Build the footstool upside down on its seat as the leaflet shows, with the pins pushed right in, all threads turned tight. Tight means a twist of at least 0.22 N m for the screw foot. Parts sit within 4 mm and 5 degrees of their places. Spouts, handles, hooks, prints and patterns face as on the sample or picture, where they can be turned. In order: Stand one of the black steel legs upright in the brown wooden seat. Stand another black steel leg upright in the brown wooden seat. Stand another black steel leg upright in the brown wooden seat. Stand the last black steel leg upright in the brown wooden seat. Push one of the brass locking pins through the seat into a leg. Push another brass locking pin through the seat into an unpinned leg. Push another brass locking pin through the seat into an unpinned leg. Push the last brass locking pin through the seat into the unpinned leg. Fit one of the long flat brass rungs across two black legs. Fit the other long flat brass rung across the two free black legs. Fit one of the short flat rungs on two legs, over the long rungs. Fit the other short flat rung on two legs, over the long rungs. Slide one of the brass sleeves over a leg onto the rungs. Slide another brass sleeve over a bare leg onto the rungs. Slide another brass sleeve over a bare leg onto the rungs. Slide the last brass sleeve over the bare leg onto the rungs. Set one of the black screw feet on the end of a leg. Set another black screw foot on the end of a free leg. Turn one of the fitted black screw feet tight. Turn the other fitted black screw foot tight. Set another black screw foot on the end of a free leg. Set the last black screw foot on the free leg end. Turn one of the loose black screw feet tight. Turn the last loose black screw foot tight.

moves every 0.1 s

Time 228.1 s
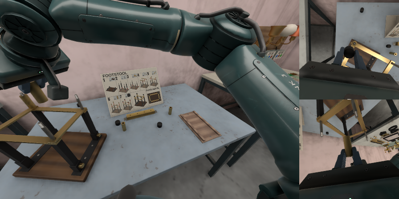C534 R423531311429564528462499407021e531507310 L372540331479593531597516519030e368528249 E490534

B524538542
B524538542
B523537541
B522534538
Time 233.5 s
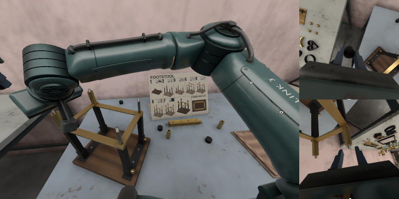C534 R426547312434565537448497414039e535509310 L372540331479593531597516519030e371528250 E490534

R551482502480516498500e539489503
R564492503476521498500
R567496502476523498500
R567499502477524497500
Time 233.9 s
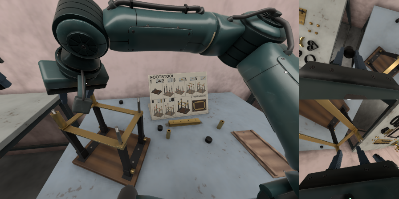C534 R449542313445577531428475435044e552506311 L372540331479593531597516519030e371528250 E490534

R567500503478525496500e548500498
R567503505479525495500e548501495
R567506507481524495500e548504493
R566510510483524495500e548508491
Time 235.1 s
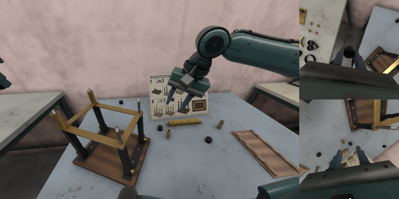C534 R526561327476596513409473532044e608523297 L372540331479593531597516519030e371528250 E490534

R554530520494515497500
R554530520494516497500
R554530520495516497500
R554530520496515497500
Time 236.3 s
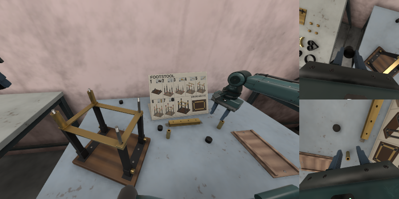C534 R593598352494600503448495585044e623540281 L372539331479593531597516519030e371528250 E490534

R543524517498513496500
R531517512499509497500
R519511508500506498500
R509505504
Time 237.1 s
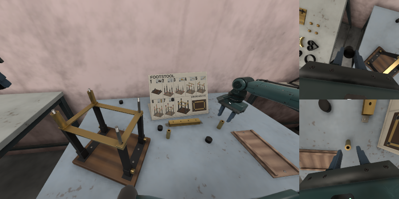C534 R608606358499600501462498592044e621542284 L372540331479593531597516519030e371528250 E490534

R499505499
R499512498
R500519497
R500522498
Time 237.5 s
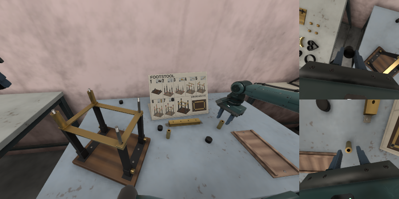C534 R607612357499600501462499592044e622543284 L372540331479593531597516519030e371528250 E490534

R500520499e497502503
R500514500
hold
R500502500
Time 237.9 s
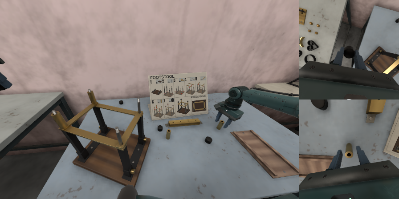C534 R607617357499600501462498592044e621544285 L372540331479593531597516519030e371528250 E490534

hold
R500500500500500500460
R500500500500500500460
R500500500500500500460
R500500500500500500466
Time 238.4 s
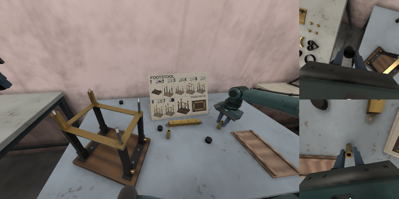C534 R607617357499600501462498592025e621544285 L372540331479593531597516519030e371528250 E490534

hold
hold
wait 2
R500492500
R499483499
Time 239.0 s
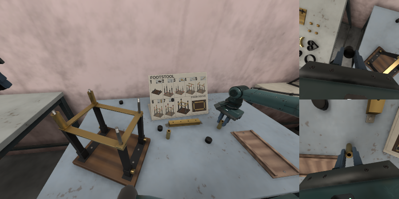C534 R607617357499600501462499592020e621544285 L372540331479593531597516519030e371528250 E490534

R494470497
R487461494500501500500
R475457488
R464458483500502500500
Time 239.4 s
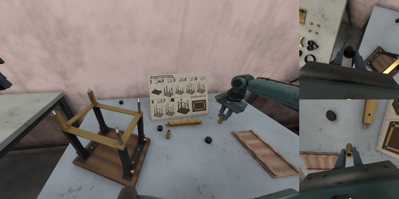C534 R600600353499600501463498593020e623541282 L372540331479593531597516519030e371528250 E490534

R456461479499502500500
R453463477499503500500e499490500
R451464476e497487503
R450464476500502500500
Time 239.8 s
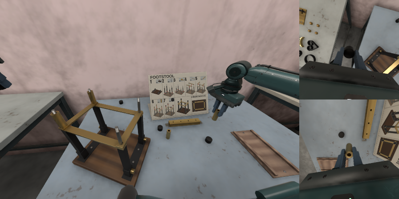C534 R581584344499600501466499594020e623537281 L372540331479593531597516519030e371528250 E490534

R451464477499502500500
R451465477499503501500
R450465476500503501500
R449466476e483479518
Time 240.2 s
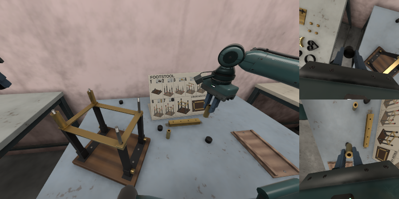C534 R563571335499600501469499595020e619531287 L372540331479593531597516519030e371528250 E490534

R449467476499502500500e479475520
R448468475499503500500e474474522
R447470475500503501500e471474521
R447472475500502501500e467472520
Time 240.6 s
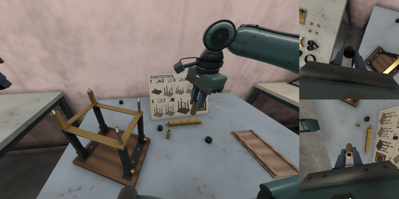C534 R539557324499600501473499596020e608521295 L372540331479593531597516519030e371528250 E490534

R446474474499502501500e463471519
R445476474499503500500e459470517
R445477474500503500500
R445479473500503501500
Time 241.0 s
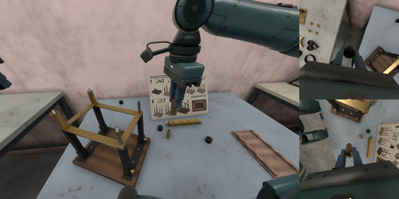C534 R517547313500600500476500597020e592509302 L372540331479593531597516519030e371528250 E490534

R445480473500503501500e451473507
R444480473e448473503
R444480473500502500500e447475499
R446482474500503501500e448479496
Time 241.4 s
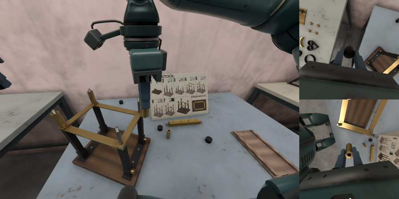C534 R497540303500600500479500598020e570498304 L372540331479593531597516519030e371528250 E490534

R452488477500503501500e454484494
R461494481e462489494
R474503487500501500500
R486509493
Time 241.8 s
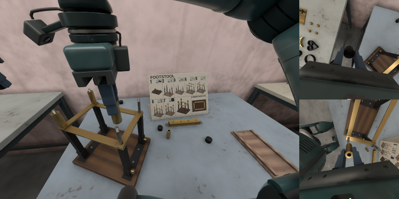C534 R479538294500600500482500598020e554493302 L372540331479593531597516519030e371528250 E490534

R495508498
hold
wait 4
R501500500
hold
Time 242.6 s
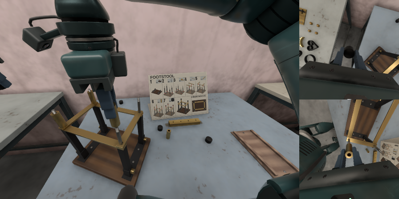C534 R479539294499600500482500598020e553493302 L372540331479593531597516519030e371528250 E490534

hold
R500499500
hold
R500501500
R500505499
R500508499
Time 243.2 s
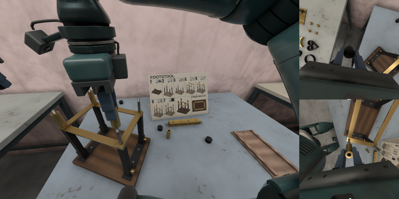C534 R479541294499600500482500598020e553494303 L372540331479593531597516519030e371528250 E490534

R500509500
R500510500
R500512500
R500517500
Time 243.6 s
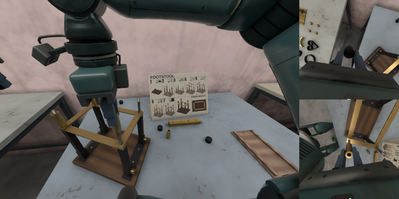C534 R479545294499600500482500598020e553495304 L372540331479593531597516519030e371528250 E490534

R500523500e501506505
R501526500e501507505
R501527499e500508506
R500523500e499507506
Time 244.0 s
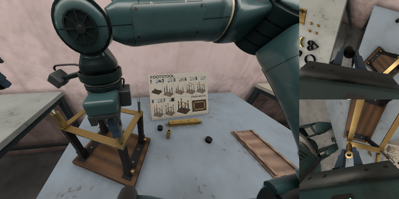C534 R479556294499600500482500598020e553498306 L372540331479593531597516519030e371528250 E490534

R500516500e499505504
R500508500e500503502
R500503500e500501500
hold
hold
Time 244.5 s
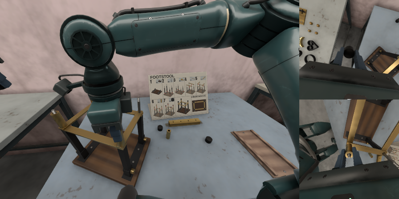C534 R479559294499600500482500598020e552500307 L372540331479593531597516519030e371528250 E490534

R500500500500500500515
hold
hold
hold
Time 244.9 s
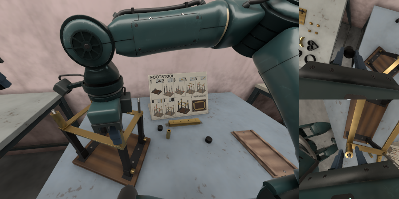C534 R479559294499600500482500598035e552500307 L372540331479593531597516519030e371528250 E490534

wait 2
R500493500
R501483501500500500508
R506469504
R514462508500502500500
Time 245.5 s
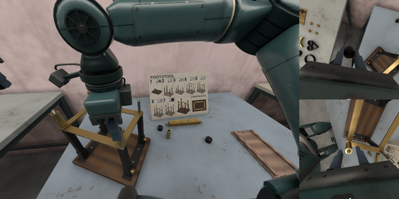C534 R480553295499600500482500598043e554498306 L372540331479593531597516519030e371528250 E490534

R530472518500504500500e532495495
R545490528500505500500e547504498
R553506535500505500500e553514501
R552516536500505500500e550521502
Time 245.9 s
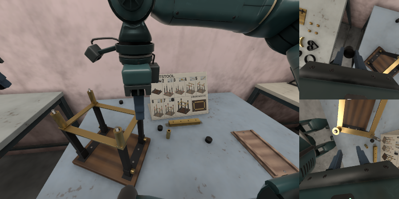C534 R496546305498600500489500599043e571499305 L372540331479593531597516519030e371528250 E490534

R546526536500504499500e544524502
R541535535500504499500e537526501
R533543533e529528503
R527549530500502500500e523529504
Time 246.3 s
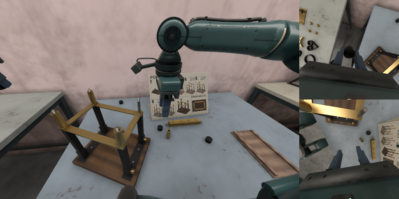C534 R512558318499600500494500600043e587510306 L372540331479593531597516519030e371528250 E490534

R520554528e516528505
R516557527e511528506
R513557526e506527507
R513557525e504527507
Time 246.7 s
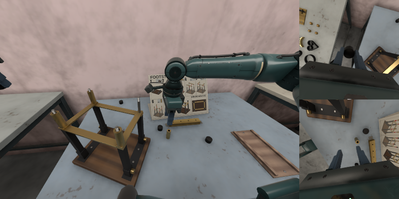C534 R520583331499600500495500600043e592522308 L372540331479593531597516519030e371528250 E490534

R512555523e501526507
R511549521e499522506
R508536516
R505523510
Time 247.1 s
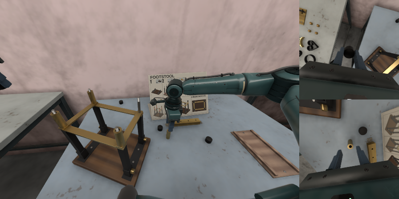C534 R525603339499600500495500600043e592531311 L372540331479593531597516519030e371528250 E490534

R502511505
hold
hold
hold
hold
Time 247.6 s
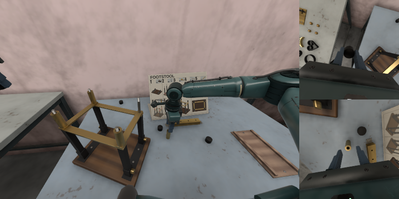C534 R525606341499600500495500600043e592533311 L372540331479593531597516519030e371528250 E490534

R500505498
R500511497
R501519497
R501522498
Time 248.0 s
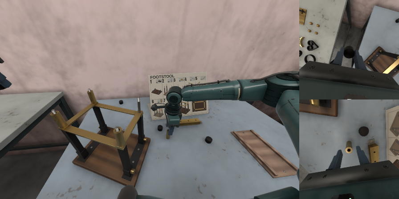C534 R526612340499600500495500600043e592535311 L372540331479593531597516519030e371528250 E490534

R500519499
R499513500
R500506500
hold
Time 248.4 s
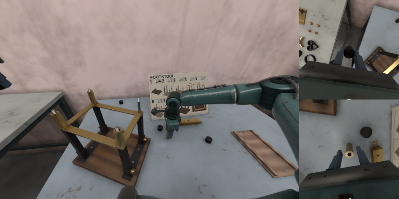C534 R526616340499600500496500600043e591538312 L372540331479593531597516519030e371528250 E490534

hold
R500500500500500500460
R500500500500500500460
R500500500500500500460
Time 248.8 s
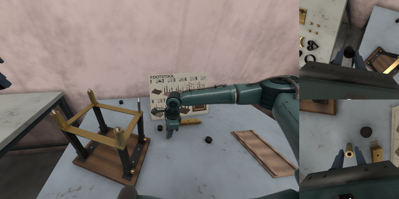C534 R526616340499600500496500600028e592538312 L372540331479593531597516519030e371528250 E490534

R500500500500500500467
hold
hold
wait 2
R500493500
